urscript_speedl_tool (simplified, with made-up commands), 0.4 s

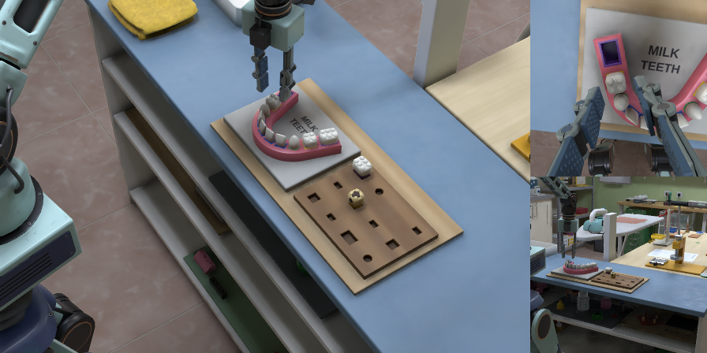R -5 1135 1207, 0 100 1, 82 1 -57, 38. Base. Camera 1239, -1 76 65, 100 2 0

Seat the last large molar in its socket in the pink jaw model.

speedl(in_tool([-0.018, 0.111, -0.013, 0.00, 0.00, -0.66]), a=5)
rq_move(184)
set_base([0.000, 0.000, 0.000])
